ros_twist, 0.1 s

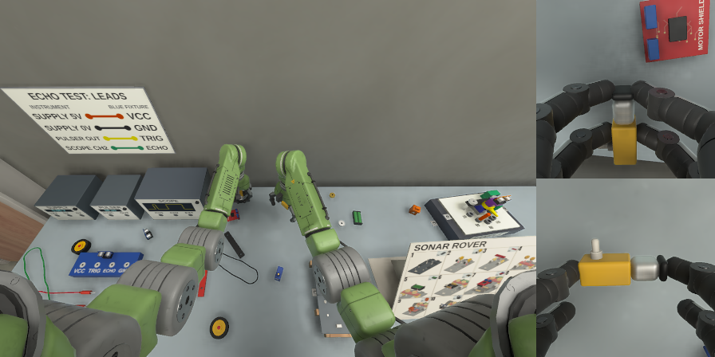R 521 -69 894, -1 0 -100, -73 -69 1, 59, tips 18 -38 147, 18 36 148, -18 50 147, -18 -50 147. L 600 118 848, 0 0 -100, -11 99 0, 10, tips 18 11 146, 18 -16 146, -18 -15 146, -18 14 146. Base. Head 0 52. Camera 110 0 1603, 62 0 -79, 0 -100 0

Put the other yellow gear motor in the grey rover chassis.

right_twist: {linear: {x: -0.010, y: -0.007, z: 0.081}, angular: {x: 0.00, y: -0.01, z: -1.33}}
right_gripper: {position: 0.044}
right_thumb: {thumb_x: 0.000, thumb_y: 0.000, thumb_z: 0.000}
right_index: {index_x: 0.000, index_y: 0.000, index_z: 0.000}
right_middle: {middle_x: 0.000, middle_y: 0.000, middle_z: 0.000}
right_ring: {ring_x: 0.000, ring_y: 0.000, ring_z: 0.000}
left_twist: {linear: {x: 0.000, y: 0.000, z: 0.188}, angular: {x: 0.00, y: 0.00, z: 0.00}}
left_gripper: {position: 0.000}
left_thumb: {thumb_x: 0.000, thumb_y: 0.000, thumb_z: 0.000}
left_index: {index_x: 0.000, index_y: 0.000, index_z: 0.000}
left_middle: {middle_x: 0.000, middle_y: 0.000, middle_z: 0.000}
left_ring: {ring_x: 0.000, ring_y: 0.000, ring_z: 0.000}
cmd_vel: {linear: {x: 0.000, y: 0.000}, angular: {z: 0.00}}
head: {pan: 0.00, tilt: 0.00}
